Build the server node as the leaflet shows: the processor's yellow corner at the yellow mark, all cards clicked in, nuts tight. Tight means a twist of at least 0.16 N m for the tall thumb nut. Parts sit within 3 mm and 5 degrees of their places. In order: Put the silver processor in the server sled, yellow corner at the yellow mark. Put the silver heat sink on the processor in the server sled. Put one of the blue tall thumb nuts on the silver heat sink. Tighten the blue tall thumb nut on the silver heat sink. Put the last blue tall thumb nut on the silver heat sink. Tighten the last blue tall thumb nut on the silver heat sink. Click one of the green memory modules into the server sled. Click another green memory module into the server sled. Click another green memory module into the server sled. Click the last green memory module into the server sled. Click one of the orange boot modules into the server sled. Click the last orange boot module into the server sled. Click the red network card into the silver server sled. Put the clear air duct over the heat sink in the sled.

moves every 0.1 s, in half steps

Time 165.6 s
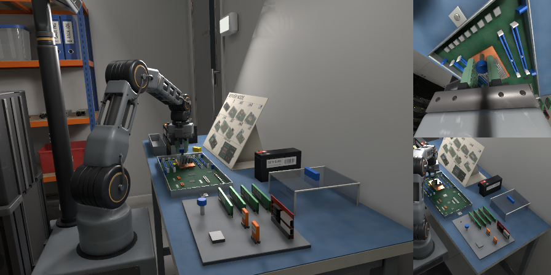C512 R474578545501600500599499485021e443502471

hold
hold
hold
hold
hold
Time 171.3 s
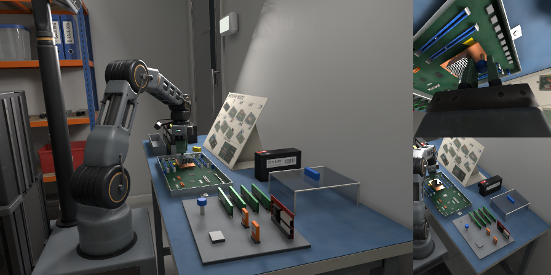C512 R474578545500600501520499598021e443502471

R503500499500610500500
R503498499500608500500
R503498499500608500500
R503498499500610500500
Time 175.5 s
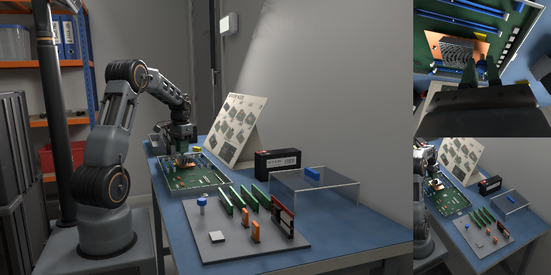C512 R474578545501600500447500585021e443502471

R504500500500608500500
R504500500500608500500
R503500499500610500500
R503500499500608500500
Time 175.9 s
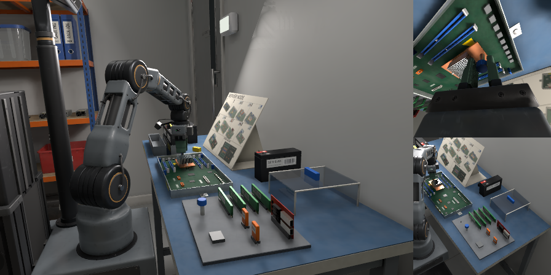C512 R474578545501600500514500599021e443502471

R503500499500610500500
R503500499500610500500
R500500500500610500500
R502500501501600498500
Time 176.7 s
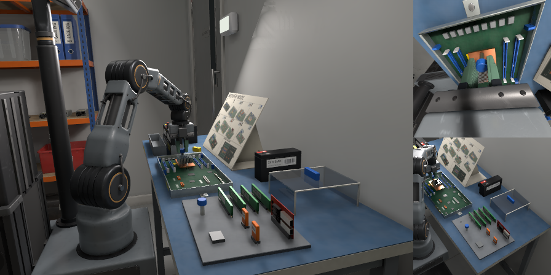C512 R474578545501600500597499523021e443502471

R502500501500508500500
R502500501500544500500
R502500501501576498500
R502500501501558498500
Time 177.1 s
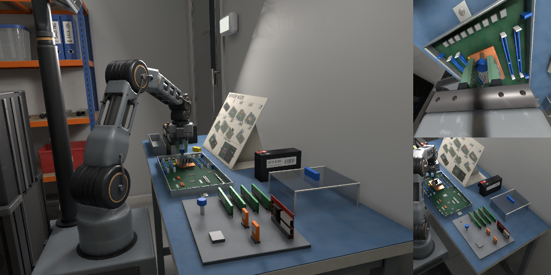C512 R474578545501600500600499493021e443502471

hold
hold
hold
R502500501500502500510
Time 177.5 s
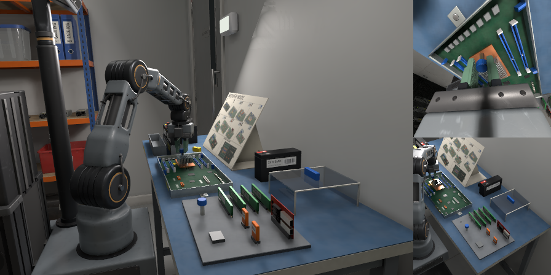C512 R474578545501600500599499484021e443502471

R502500501500502500509
hold
hold
hold
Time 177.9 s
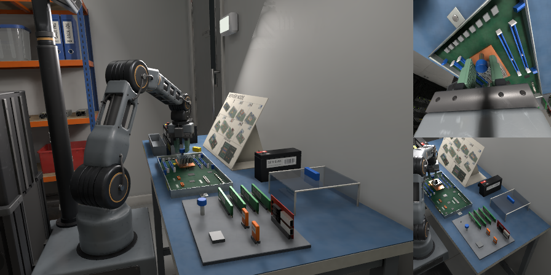C512 R474578545501600500599499483030e443502471

hold
R500488500
R500468500
R503458481500486500500
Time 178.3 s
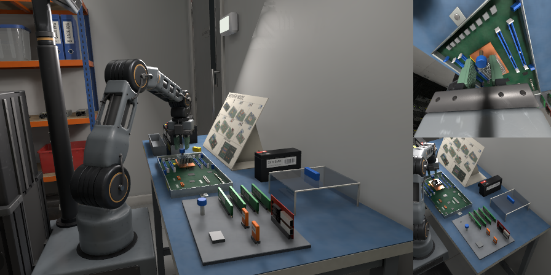C512 R474574545501600500599499485030e443502470

R510464448500460500500
R515478426502442501508
R516492417500434500500
R515500415500432500500
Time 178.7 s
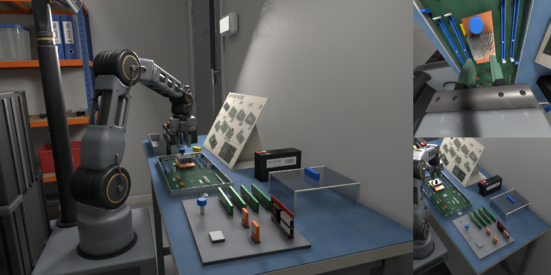C512 R477570528501600501596499529030e440496458

R517500416500432500500
R518500414498432499500
R517502416497432501500
R515502415499432502500
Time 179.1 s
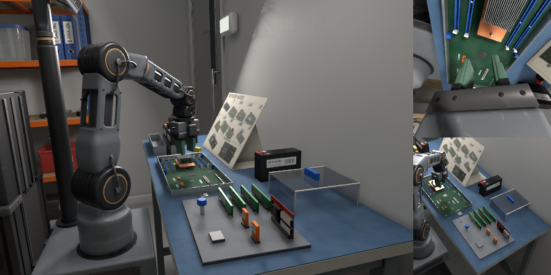C512 R480570509500600501568499573038e436493445

R515500415500432500500
R517500416498432499500
R517502416498430499500
R518502414500432500500
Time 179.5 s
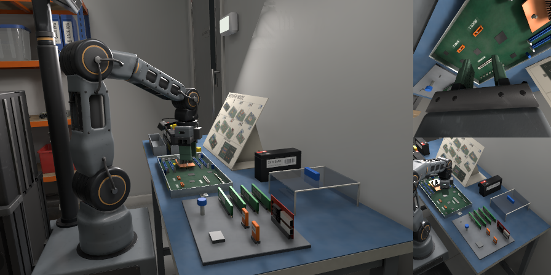C512 R484571490500600501523499597038e429492434

R516500413500432500500
R518500414498430499500
R518500414498432499500
R518500414498432499500
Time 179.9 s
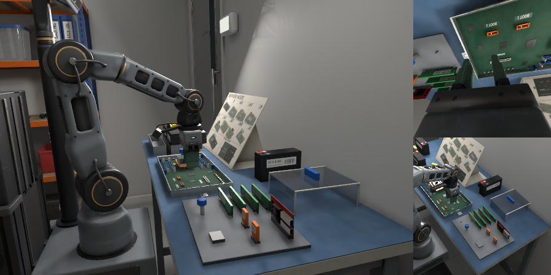C512 R487571471500600501471499596038e420493429

R518500414498432499500
R518502414498430499500
R518502414498430499500
R518500414498432499500
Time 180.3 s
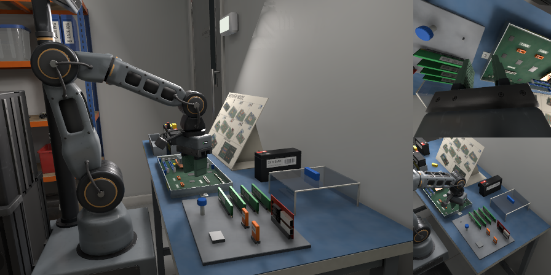C512 R490571452500600501427500568038e414494430

R519500412498432499500
R519502412498432499500
R518504414498432499500
R517510423498438499500
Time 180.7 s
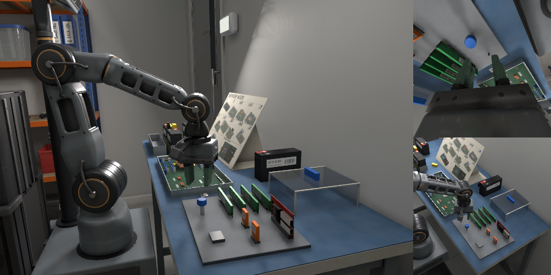C512 R493572434500600501403500523038e413494434

R513520439498452499500
R510520460498470499500
R505510482497486501500
hold
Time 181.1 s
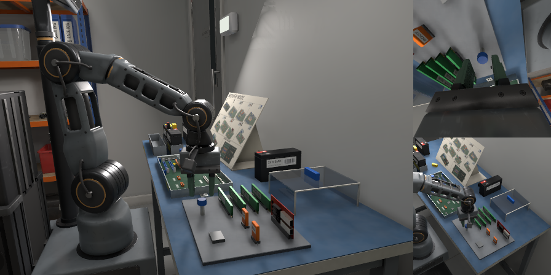C512 R495575426500600500400500504038e417493436

hold
R500514500
R500528500498502499500
R500532500
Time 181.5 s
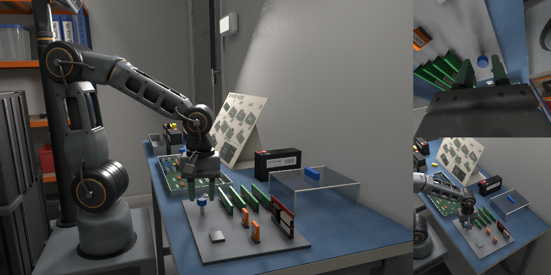C512 R495578426500600499400500504038e419493436

R497528501
R500516500
R500506500
hold
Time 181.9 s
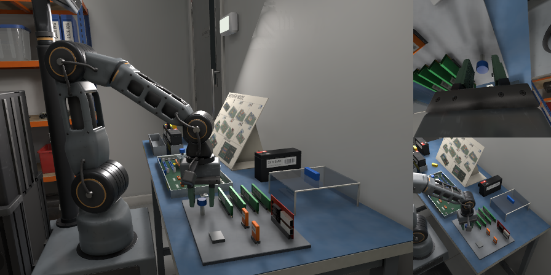C512 R495582426500600499400501505038e421492436

R500498500500500500462
hold
R500500500
hold
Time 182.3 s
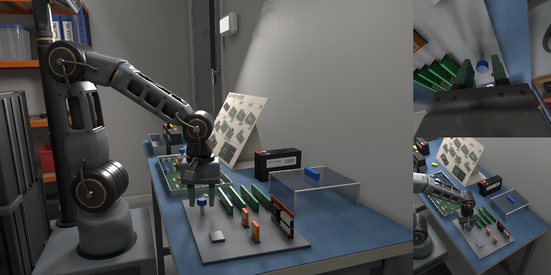C512 R495582427501600499400501505034e420492436

hold
hold
hold
hold
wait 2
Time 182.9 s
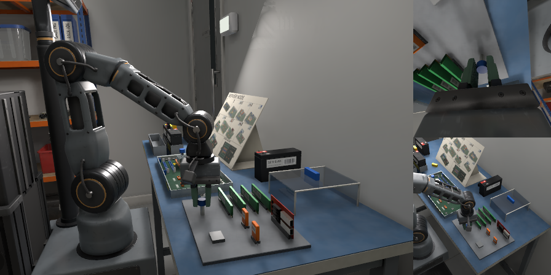C512 R495582427500600499400501505021e420492436

R500480500
R499460506500498500500
R495458534500488500500
R491468566500476500500
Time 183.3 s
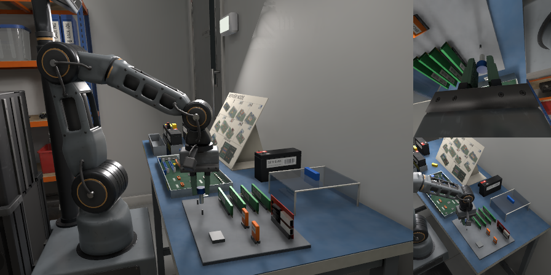C512 R494575432501600499400501498021e416493435

R486482584500468500500
R485490590502466501500
R484496592502466501500
R483498593502466501500
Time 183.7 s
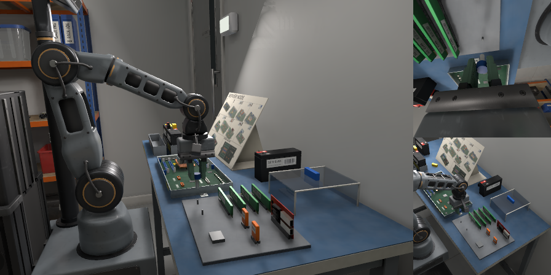C512 R491573449501600499403500476021e414493431

R484496592502466501500
R487496591502466501500
R486498593502466501500
R485498594503466499500
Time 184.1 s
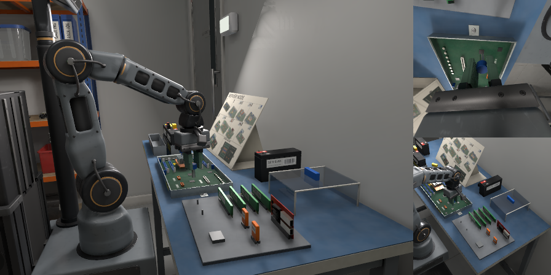C512 R488572472501600499414500449021e420493429

R484496592503466499500
R485496594502464501500
R486498593502466501500
R485498594502466501500
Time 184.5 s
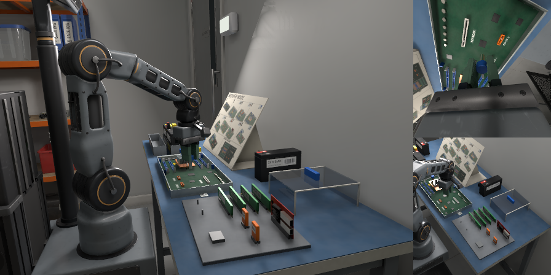C512 R485571492501600500430500429021e428492434

R485498594502466501500
R485498594502466501500
R484498592502466501500
R486502588500466500500
